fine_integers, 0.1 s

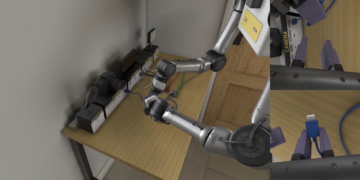R 470 88 854, 36 39 -85, 17 -92 -35, 19. L 476 170 879, 36 -74 -56, -47 37 -80, 30. Base. Camera 412 824 1493, 15 -77 -62, -98 -17 -2
47008,8832,85446,-26905,-1432,-5498,1945,47566,16988,87946,-9454,25262,-14248,3045,0,0,0

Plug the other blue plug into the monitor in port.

49094,5913,85166,-28258,93,-5965,45,48044,16587,87862,-12080,25055,-13876,3045,18,-5,-2
